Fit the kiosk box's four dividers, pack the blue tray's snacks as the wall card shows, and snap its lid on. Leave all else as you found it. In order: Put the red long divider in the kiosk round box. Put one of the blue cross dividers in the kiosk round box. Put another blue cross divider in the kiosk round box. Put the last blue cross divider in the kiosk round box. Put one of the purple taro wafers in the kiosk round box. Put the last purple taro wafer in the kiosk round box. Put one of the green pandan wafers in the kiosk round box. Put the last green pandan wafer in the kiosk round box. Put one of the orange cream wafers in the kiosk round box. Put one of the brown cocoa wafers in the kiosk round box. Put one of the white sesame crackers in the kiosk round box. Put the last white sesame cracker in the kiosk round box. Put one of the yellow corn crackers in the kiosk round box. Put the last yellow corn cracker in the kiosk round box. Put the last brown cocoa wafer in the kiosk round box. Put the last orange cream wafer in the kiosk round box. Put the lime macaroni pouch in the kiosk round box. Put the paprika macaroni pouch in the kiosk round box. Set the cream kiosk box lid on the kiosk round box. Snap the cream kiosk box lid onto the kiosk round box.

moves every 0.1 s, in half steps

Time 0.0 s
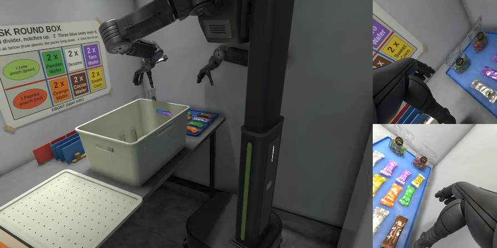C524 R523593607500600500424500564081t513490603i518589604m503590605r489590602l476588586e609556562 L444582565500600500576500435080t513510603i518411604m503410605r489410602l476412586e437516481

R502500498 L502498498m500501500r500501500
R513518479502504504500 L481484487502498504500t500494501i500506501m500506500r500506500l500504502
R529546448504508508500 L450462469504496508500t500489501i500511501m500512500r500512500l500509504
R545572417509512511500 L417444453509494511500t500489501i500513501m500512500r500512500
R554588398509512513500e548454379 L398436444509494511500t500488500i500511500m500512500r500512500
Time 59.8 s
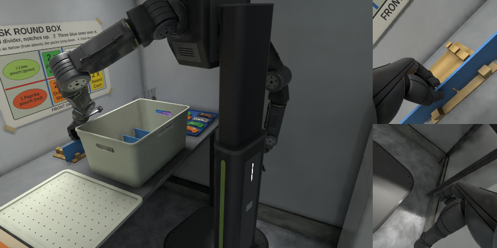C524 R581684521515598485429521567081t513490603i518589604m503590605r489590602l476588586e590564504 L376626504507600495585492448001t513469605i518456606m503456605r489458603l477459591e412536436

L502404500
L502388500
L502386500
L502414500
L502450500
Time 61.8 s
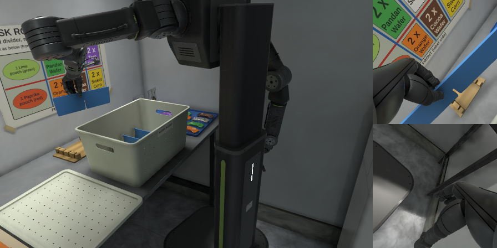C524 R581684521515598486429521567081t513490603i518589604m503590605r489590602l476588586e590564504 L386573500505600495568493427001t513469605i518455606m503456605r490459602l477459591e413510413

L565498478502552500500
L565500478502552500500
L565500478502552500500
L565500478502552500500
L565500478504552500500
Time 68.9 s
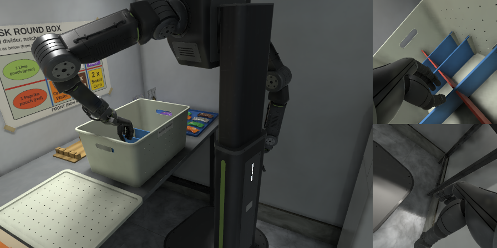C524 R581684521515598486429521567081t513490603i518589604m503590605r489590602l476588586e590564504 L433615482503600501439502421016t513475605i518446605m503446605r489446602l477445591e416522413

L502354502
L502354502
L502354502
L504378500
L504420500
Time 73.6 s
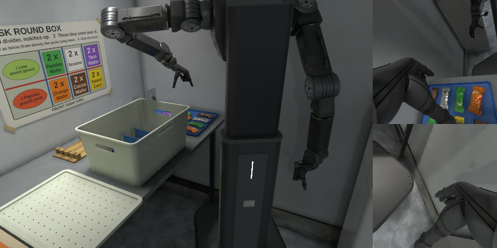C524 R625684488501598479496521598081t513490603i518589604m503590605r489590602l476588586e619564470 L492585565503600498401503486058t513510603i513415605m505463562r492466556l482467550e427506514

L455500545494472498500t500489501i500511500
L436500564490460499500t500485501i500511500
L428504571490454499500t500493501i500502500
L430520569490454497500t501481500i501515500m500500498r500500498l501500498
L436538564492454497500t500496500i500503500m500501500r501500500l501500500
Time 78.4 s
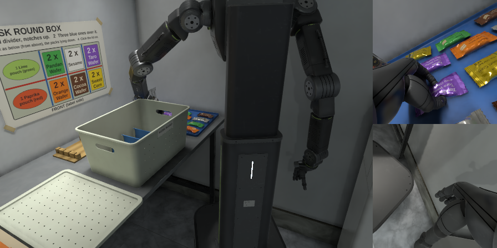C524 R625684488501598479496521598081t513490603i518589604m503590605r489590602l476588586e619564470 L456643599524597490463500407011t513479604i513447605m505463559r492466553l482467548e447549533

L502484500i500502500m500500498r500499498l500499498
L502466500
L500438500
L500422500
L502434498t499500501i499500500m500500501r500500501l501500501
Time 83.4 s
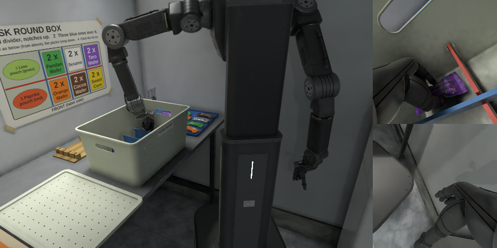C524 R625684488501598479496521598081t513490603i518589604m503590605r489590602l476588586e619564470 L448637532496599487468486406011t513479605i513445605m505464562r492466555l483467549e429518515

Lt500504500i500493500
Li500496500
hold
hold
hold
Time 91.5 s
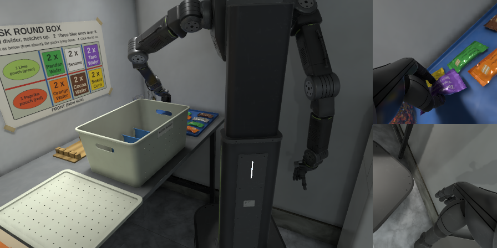C524 R625684488501598479496521598081t513490603i518589604m503590605r489590602l476588586e619564470 L464631616500600500452500412008t513476604i513446605m506463557r492466551l482466546e443536544

Lt500499500m500500501
Li500501500m500500502r500500501l500500501
Ll500501501
L500492498t500500501m500500502r500500502l500501502
L499456486i500501500
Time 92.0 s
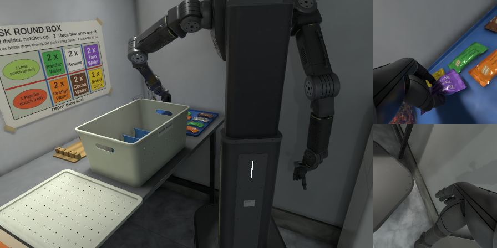C524 R625684488501598479496521598081t513490603i518589604m503590605r489590602l476588586e619564470 L464631616500600500452500412009t513476604i513446605m506463559r492466552l482467547e443536543

L494418470498498502500m500500502r500500502
L490394440496496502500t500499500
L487392415494494502500t500498500i500502500l500500501
L485400395494492500500
L485404385494492500500
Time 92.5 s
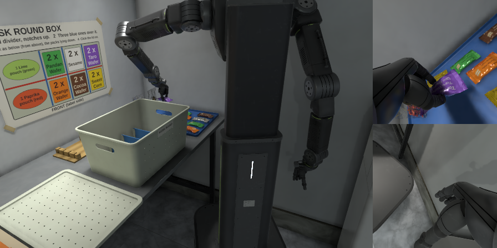C524 R625684488501598479496521598081t513490603i518589604m503590605r489590602l476588586e619564470 L462613605498600498454498411008t512476605i513446606m506463561r492466554l482467549e433518535

L482408381494492500500t500498499i500502499
L483408383494492502500i500503499
L483410383494494502500
L483412383494494502500t500498500i500502500m500500501
L482416379492494501500e509434363
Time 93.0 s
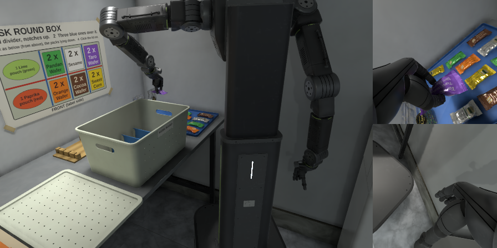C524 R625684488501598479496521598081t513490603i518589604m503590605r489590602l476588586e619564470 L457595582497600495459494409007t513475604i513448605m506463561r492466554l482467549e427504510

L480422377492492501500
L480436371492492501500
L478452367492492502500
L477470361492492502500e549426393
L475484359492494502500e554428404
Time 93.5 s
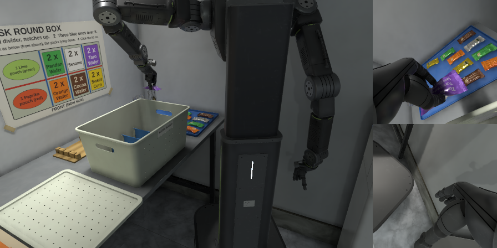C524 R625684488501598479496521598081t513490603i518589604m503590605r489590602l476588586e619564470 L452583557496600491465490407006t513475605i513448605m506463562r492466554l482467549e433490484

L475494357492494501500e559434412
L474498365494494500500e563450414
L482500401494494500500e550470433
Le530484460
L497500478
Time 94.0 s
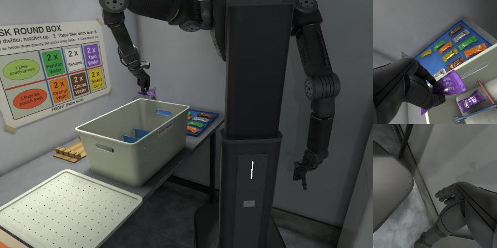C524 R625684488501598479497521598081t513490603i518589604m503590605r489590602l476588586e619564470 L448583533496599487468487406006t513475605i513448605m506463562r492466554l482467549e443482469

hold
hold
hold
hold
hold
hold
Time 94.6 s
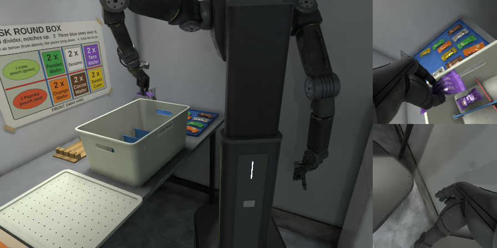C524 R625684488501598479496521598081t513490603i518589604m503590605r489590602l476588586e619564470 L447583532496599486469486406006t513475605i513448605m506463562r492466554l482467549e444481468

hold
hold
Le497490510
Le491480523
L502508502e484480535
L502546502e464500558
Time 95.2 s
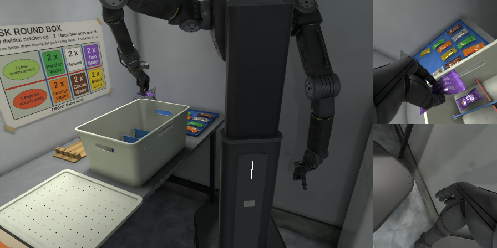C524 R625684488501598479496521598081t513490603i518589604m503590605r489590602l476588586e619564470 L447583532496599486469486406006t513475605i513448605m506463562r492466554l482467549e443479471

L500588502500500502500e438524596
L500620502e423544643
L500634502e429570643
L502638500500500500500e442590634
L502632500e460604605
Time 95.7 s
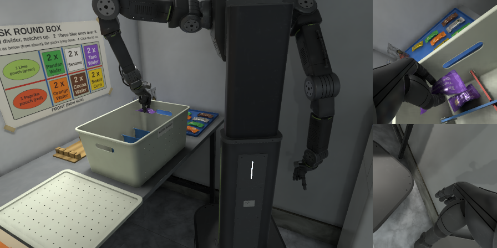C524 R625684488501598479496521598081t513490603i518589604m503590605r489590602l476588586e619564470 L447607533496599487468486406006t513475605i513448605m506463562r492466554l482467549e430488494

L502610498e477594576
L502584498
L502564498
L502556498
L504558500
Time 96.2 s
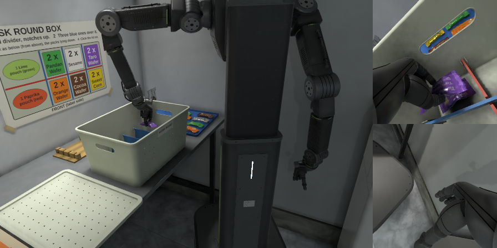C524 R625684488501598479496521598081t513490603i518589604m503590605r489590602l476588586e619564470 L448623532496599487468486406006t513475605i513448605m506463562r492466554l482467549e427504506

L504564500
L506566500
L506562500
L504542498t500501500i500498500r500501501
L504522500t500505500i500494500l500500501
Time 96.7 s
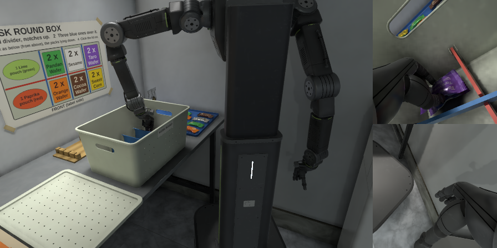C524 R625684488501598479496521598081t513490603i518589604m503590605r489590602l476588586e619564470 L448635532496599487468486406008t512475605i513447606m506463562r492466555l482467549e428515513

Lt500507500i500492500m500500501
L502502500t500506500i500493500
hold
hold
hold
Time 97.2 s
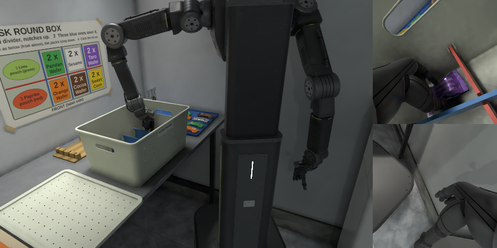C524 R625684488501598479496521598081t513490603i518589604m503590605r489590602l476588586e619564470 L448636532496599487468486406018t512482605i513439605m506463562r492467555l482467550e429516513

hold
hold
hold
Li499499500
hold
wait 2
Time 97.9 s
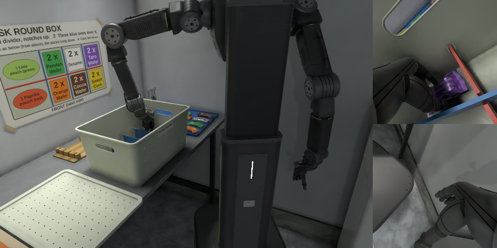C524 R625684488501598479496521598081t513490603i518589604m503590605r489590602l476588586e619564470 L448636532496599487468486406018t512482605i512439605m506463562r492467555l482467550e429516513

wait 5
Li500499500
hold
Li501499499
hold
hold
L502498502i500498500
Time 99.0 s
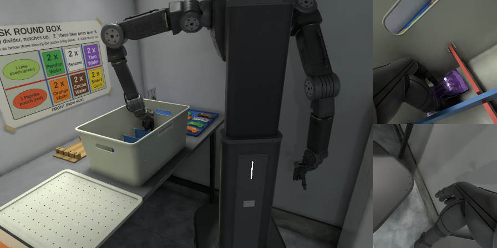C524 R625684488501598479496521598081t513490603i518589604m503590605r489590602l476588586e619564470 L448636532496599487468486406018t512482605i513440604m506463562r492467555l482467550e429516513

hold
hold
hold
Li499498501
hold
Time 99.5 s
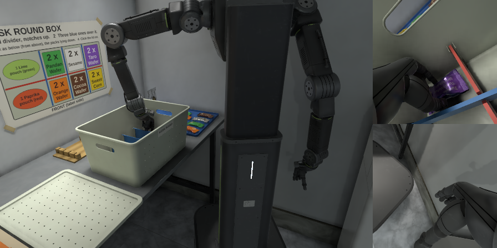C524 R625684488501598479496521598081t513490603i518589604m503590605r489590602l476588586e619564470 L448636532496599487468486406019t512482605i513438605m506463562r492467555l482467550e429516513

hold
Li500499500
hold
hold
L502478502t500497500i500503500
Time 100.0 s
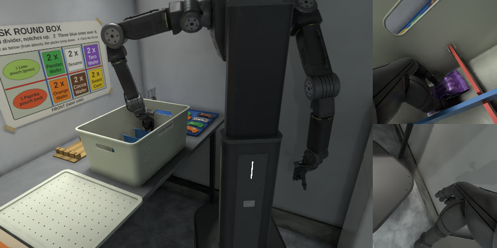C524 R625684488501598479496521598081t513490603i518589604m503590605r489590602l476588586e619564470 L448636532496599487468486406019t512482605i512438605m506463562r492467555l482467550e429516513

L502456502t500496499i500504499m500500499l501500499
L502436502t500496499m500500498r500499499
L502428500t500497499i500503499r500499498l500500498
L502424500t500501500i500500501m499500501r500500501l500500501
L502420500t500499500i500501500m499500501r500500501l500500501
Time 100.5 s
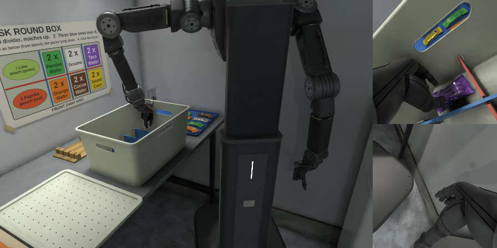C524 R625684488501598479497521598081t513490603i518589604m503590605r489590602l476588586e619564470 L448623532495599487469486406013t512478604i513441605m505463561r492466555l482467549e427506507

L502400502m500500499r499500500l501500500
L504378502t500501500i500501500m500500501r499500500l500500501
L504360502e531378416
L504352506t500505501i500496501r500500501l500500501e548384397
L500358524t500510500i500491500e558416372
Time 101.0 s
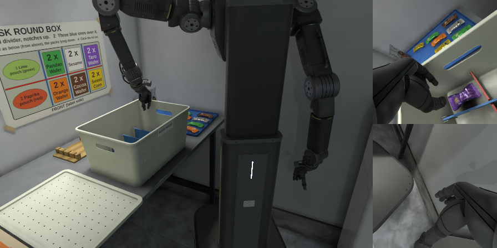C524 R625684488501598479496521598081t513490603i518589604m503590605r489590602l476588586e619564470 L448598532495599487468486406016t512481604i513440606m505463562r491466555l482467550e431485494

L493374547502502498500t500511500i500489500e555452386
L481412583e526496436
L471448612504504498500e492522504
L466478636504504498500
L469492648504506498500
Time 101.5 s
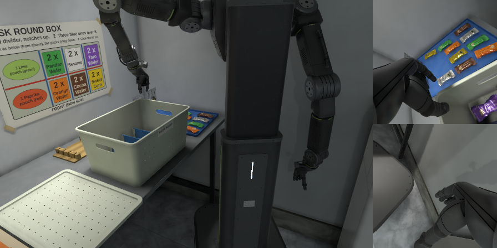C524 R625684488501598479496521598081t513490603i518589604m503590605r489590602l476588586e619564470 L443584550496599488466487407031t512490604i513431605m505463563r491466556l482467550e435482484

L487498651506506498500
L509498650
L543498640508504499500
L572498626508506499500
L601500606
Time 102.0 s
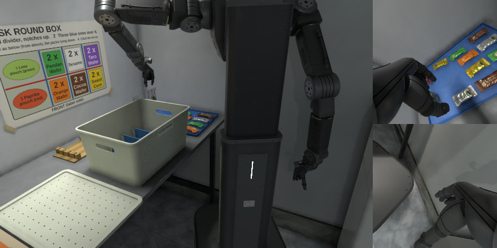C524 R625684488501598479496521598081t513490603i518589604m503590605r489590602l476588586e619564470 L448584578497600492462491408031t512491604i513431605m505463563r491466556l482467550e428493501

L620504589506506500500
L627514578506504500500
L627526576508506498500
L619544579
L607562581506506498500
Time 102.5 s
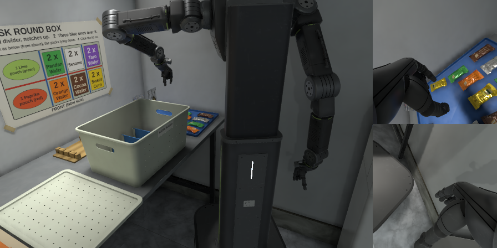C524 R625684488501598479496521598081t513490603i518589604m503590605r489590602l476588586e619564470 L472589594498600495459494409031t512491604i513431605m505463563r491466556l482467550e428508517

L591582584506506498500e533598604
L576596585506506498500e542596600
L561608584506506500500e550590595
L551614583506504500500
L543618583506504500500
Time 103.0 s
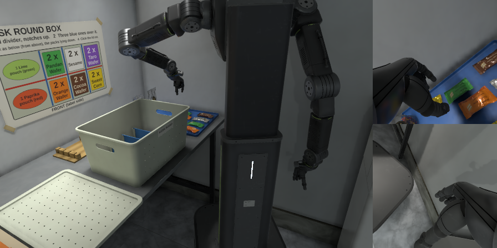C524 R625684488501598479496521598081t513490603i518589604m503590605r489590602l476588586e619564470 L486609610499600498455498411031t512491604i513431605m505463563r491466556l482467550e436527537

L539614578506504500500
L528584556
L516548531504502500500
hold
hold
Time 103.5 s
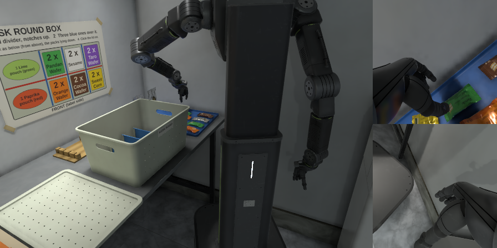C524 R625684489501598479496521598081t513490603i518589604m503590605r489590602l476588586e619564470 L491622619500600500454500411031t512491604i513431605m505463563r491466556l482467550e446537547

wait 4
L500500498
hold
hold
hold
L500544498
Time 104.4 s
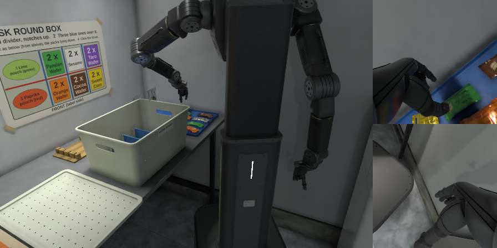C524 R625684488501598479496521598081t513490603i518589604m503590605r489590602l476588586e619564470 L490622619500600500454500411031t512491604i513431605m505463563r491466556l482467550e446538547

L500586498500498500500
L500608498
L502600500
L502578500
L500558500
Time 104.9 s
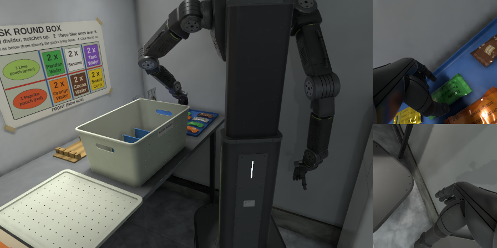C524 R625684488501598479496521598081t513490603i518589604m503590605r489590602l476588586e619564470 L490639619500600500454500411031t512491604i513431605m505463563r491466556l482467550e454546550

L500534500
hold
L500506500
Lt500496500i500503500
Lt500491500i500508500
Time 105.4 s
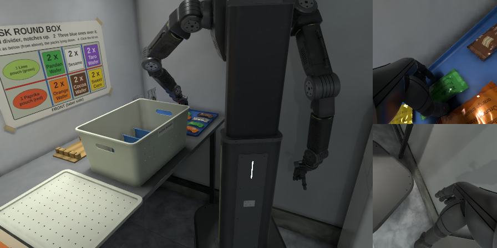C524 R625684488501598479496521598081t513490603i518589604m503590605r489590602l476588586e619564470 L490643619500600500454500411030t512490604i513431605m505463563r491466556l482467550e456547551

Lt500488500i500512500
Lt500493500i500509500
Li500505499m500500499r500500499l500500499
Lt501496499i501505499m500500497r500500497l500500498
hold
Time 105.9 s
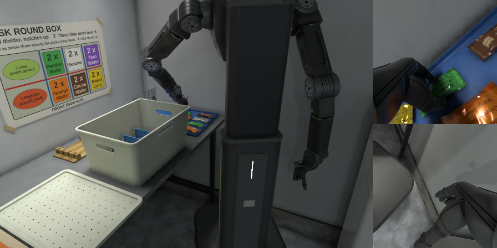C524 R625684488501598479496521598081t513490603i518589604m503590605r489590602l476588586e619564470 L490643619500600500455500411016t513480604i513440605m505463561r491466555l482467550e456547551

Lm500500497l500500498
L502498498t500498500m500500497r500499498l501500498
L502484498t500498500
L502466498i500503500l500499498
L500438500t500498500r500500499
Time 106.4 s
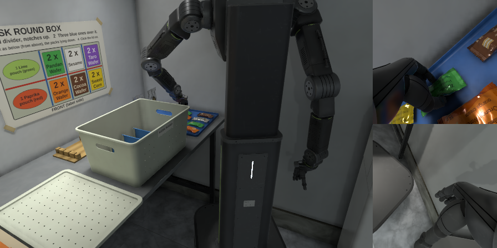C524 R625684488501598479496521598081t513490603i518589604m503590605r489590602l476588586e619564470 L490642619500600500455500411013t513478604i513442605m505463557r492465552l482467547e455547550

L502422498t500498500
L500434498t500497500i500503500
hold
L500482500i500503499
L502494500t500497499i500504499
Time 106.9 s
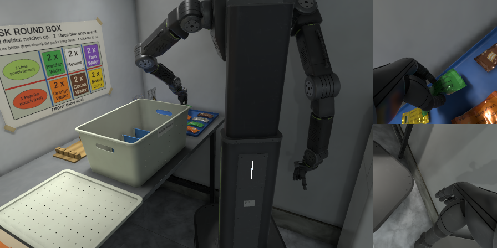C524 R625684488501598479496521598081t513490603i518589604m503590605r489590602l476588586e619564470 L490631619500600500455500411010t513476604i513444605m505463557r492465551l482466546e450543547

hold
hold
Lt500498500
hold
hold
